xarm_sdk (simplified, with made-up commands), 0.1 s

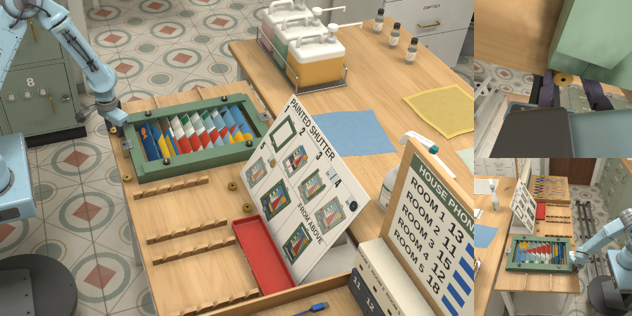R 454 104 853, -1 0 -100, 50 -87 0, 37. Base. Camera 329 -1312 1968, 28 69 -67, 93 -36 2
arm.set_servo_cartesian([453.6, 104.1, 853.0, -179.9, 0.4, 29.7])
arm.set_gripper_position(441)
base.move(0.0, 0.0, 0.0)

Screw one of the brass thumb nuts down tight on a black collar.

arm.set_servo_cartesian([453.8, 104.2, 853.3, -179.9, 0.4, 29.7])
arm.set_gripper_position(5)
base.move(0.0, 0.1, 0.0)
